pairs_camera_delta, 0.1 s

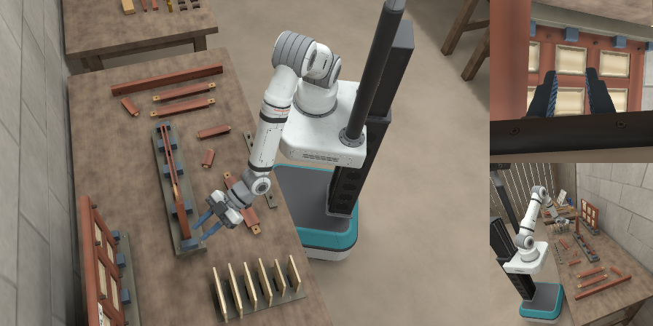R -129 200 1261, -73 68 11, 61 72 -34, 30. Base. Camera 1334, 0 -57 -82

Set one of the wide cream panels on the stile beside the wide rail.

position x=+8 y=+25 z=-8 rotation rx=+7.0 ry=+0.1 rz=-11.7 | base forward=+0 left=+0 turn_left=+0.0
